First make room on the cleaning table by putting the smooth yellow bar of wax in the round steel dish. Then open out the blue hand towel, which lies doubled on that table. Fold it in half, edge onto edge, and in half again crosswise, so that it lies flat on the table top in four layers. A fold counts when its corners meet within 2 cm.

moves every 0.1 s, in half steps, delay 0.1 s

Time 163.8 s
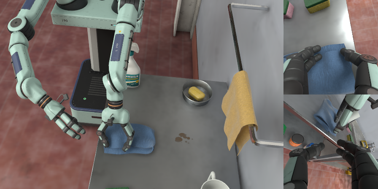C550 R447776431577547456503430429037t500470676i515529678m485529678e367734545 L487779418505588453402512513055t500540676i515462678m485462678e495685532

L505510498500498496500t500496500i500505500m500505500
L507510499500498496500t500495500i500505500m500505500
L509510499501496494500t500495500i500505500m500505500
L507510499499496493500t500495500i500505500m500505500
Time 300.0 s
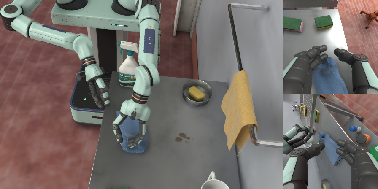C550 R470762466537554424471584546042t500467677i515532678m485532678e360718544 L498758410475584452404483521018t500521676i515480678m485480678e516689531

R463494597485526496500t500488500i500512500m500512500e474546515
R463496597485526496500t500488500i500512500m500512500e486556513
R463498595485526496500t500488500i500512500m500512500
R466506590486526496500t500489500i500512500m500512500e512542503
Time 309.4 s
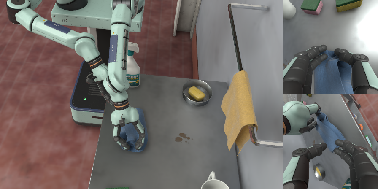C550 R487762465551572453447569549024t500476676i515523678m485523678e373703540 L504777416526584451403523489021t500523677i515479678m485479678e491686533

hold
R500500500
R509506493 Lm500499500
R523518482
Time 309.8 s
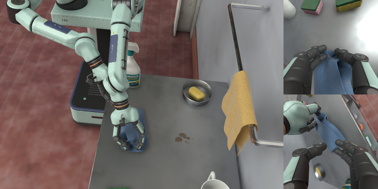C550 R487763465551572453448570549024t500476676i515523678m485523678e374704540 L504777416526584451403523489021t500523677i515479678m485479678e491686533

R534528471499500502500
R537532464
R532532470
R521532481
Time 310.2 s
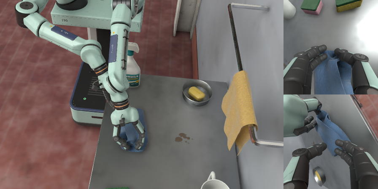C550 R494769458551572453447569549024t500476676i515523678m485523678e384708538 L504777416526584451403523489021t500523677i515479678m485478678e491686533

R511528490
R506526496e509522499 L500500500
R503518499e499520502
Re500508500
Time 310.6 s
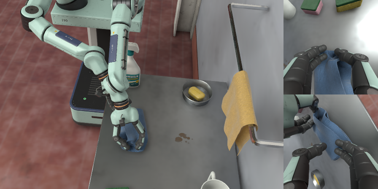C550 R496774457551572453447569549024t500476676i515523678m485523678e387712538 L504777416526584451403523489022t500523677i515479678m485478678e491686533

R500502500
Lm500501500
hold
hold
hold
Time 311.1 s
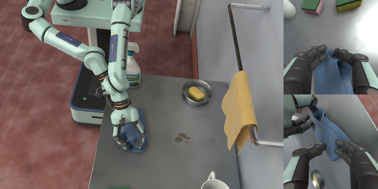C550 R496774457551572453447569549024t500476676i515522678m485522678e387712538 L504777416526584451403523489021t500523677i515479678m485479678e491686533

hold
L500502500
L500504500
Lm500499500
L500504500
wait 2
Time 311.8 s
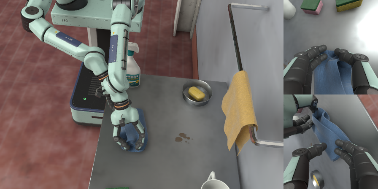C550 R496774457551572453447569549024t500476676i515522678m485522678e387712538 L504777416526584451403523489022t500523677i515479678m485478678e491686533

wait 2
Lm500501500
hold
R502502505500504500500
R505500509500506500500
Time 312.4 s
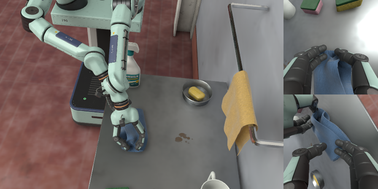C550 R496774457550572452447569549024t500476676i515522678m485522678e387712538 L504777416526584451403523489022t500523677i515479678m485478678e491686533

R506500511500506500500
R506500511500508500500i500501501
R504502511500508500500
R504500511500508500500i500502501m500501501
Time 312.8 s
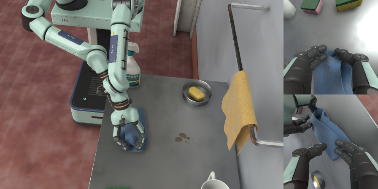C550 R497774459548572450450569552023t500476676i515522678m485522678e388711538 L504777416526584451403523489021t500523677i515479678m485478678e491686533

R504500511500508500500
R505500509500506500500
Ri500502500
hold
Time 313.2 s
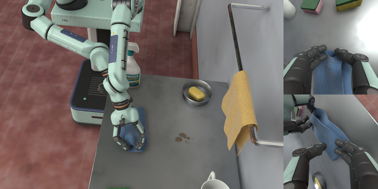C550 R498774461546572448452569554023t500476676i515522678m485522678e388710538 L504777417526584451403523489021t500523677i515479678m485478678e491686533

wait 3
Rm500502500
hold
R503500503500502500500
R504500506500504500500i500502500
R505502509500506500500
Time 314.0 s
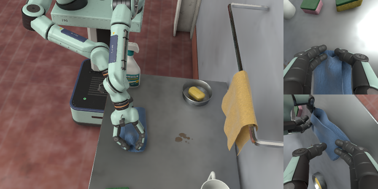C550 R498774462545572447453569554024t500476676i515522678m485522678e389709538 L504777416526584451403523489021t500523677i515479678m485478678e491686533

R503502508500506500500
R503502508500504500500i500502501
R503500508500504500500
hold
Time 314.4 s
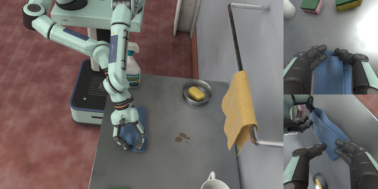C550 R499774463543572446455569556024t500476676i515523678m485522678e390709538 L504777416526584451403523489021t500523677i515479678m485478678e491686533

Ri500502501
Rm500502500
hold
L500498500
L500484500
L500466500
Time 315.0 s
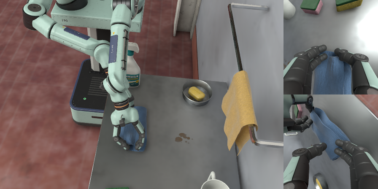C550 R499774463543572445455569556024t500476676i515523678m485522678e390709538 L504777417526584451403523489021t500523677i515479678m485479678e491685533

Rm500502501 L499448502
L499436508
Ri500501500 L501430513
L502430516501500498500
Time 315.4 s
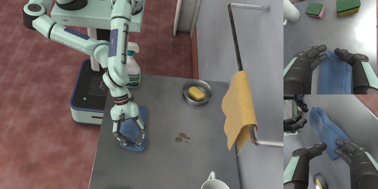C550 R499774463543572445455569556024t500476676i515523678m485523678e390709538 L504766418525583451403523489021t500523677i515479678m485479678e491676536

L501452513
L500480504
L500498500500500500500
hold
